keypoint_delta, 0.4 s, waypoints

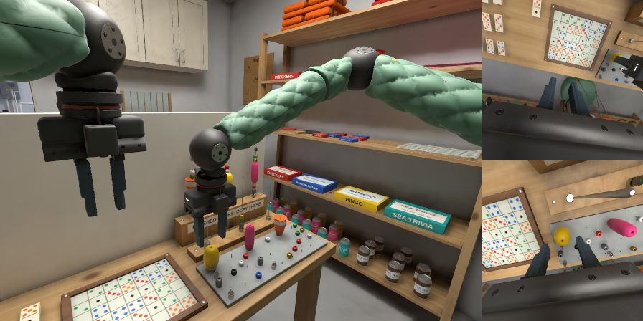R -61 306 473, 0 100 0, 77 0 64, 49. L -189 144 299, 0 100 0, 77 0 63, 24. Camera 401, 1 25 97, 100 -3 0

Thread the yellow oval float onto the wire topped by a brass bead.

R500554499 L500500500
